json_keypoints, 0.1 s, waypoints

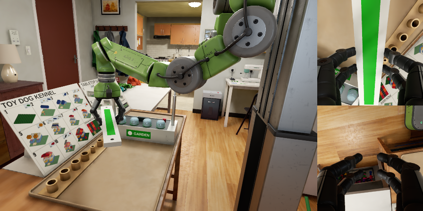R 164 -707 240, 0 0 -100, 13 99 0, 26, tips 18 -21 146, 18 21 146, -18 21 147, -18 -21 146. L 484 87 191, 0 0 -100, 85 53 0, 44, tips 18 29 146, 18 -31 146, -18 -31 146, -18 30 146. Base. Camera 146 677 453, 23 -93 -29, -97 -25 3
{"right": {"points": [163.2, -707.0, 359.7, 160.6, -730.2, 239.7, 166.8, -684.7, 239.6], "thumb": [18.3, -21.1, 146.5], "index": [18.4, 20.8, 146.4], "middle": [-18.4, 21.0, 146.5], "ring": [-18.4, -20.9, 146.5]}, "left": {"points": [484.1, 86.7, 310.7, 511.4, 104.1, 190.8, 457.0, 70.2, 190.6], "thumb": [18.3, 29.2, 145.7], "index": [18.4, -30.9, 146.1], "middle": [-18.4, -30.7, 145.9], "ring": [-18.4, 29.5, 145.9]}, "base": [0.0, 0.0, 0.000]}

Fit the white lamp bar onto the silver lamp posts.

{"right": {"points": [162.9, -707.0, 359.8, 160.3, -730.3, 239.8, 166.6, -684.5, 239.7], "thumb": [18.3, -21.5, 146.6], "index": [18.4, 21.3, 146.7], "middle": [-18.4, 21.1, 146.5], "ring": [-18.4, -20.2, 146.4]}, "left": {"points": [473.6, 10.9, 365.6, 489.2, 29.9, 245.5, 457.3, -8.0, 245.6], "thumb": [18.8, -3.9, 131.7], "index": [18.4, 15.0, 124.1], "middle": [-18.4, 15.4, 123.9], "ring": [-18.4, -14.5, 124.9]}, "base": [-0.4, 0.8, 0.000]}
